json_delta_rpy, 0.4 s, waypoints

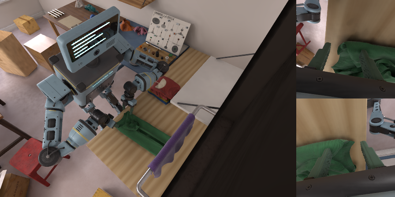R 300 -112 819, 0 33 -94, -100 -2 -1, 60. L 301 28 818, 1 -34 -94, 100 3 0, 60. Base. Camera 853 -344 1854, -39 43 -81, 78 63 -4

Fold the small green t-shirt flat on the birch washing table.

{"right": {"position": {"x": 0.2, "y": -0.5, "z": -16.9}, "rotation": {"roll": 0.1, "pitch": -0.1, "yaw": 0.0}}, "left": {"position": {"x": -0.1, "y": -0.1, "z": -16.0}, "rotation": {"roll": -0.1, "pitch": -0.1, "yaw": 0.0}}, "base": {"forward": 0.0, "left": -0.2, "turn_left": 0.0}}
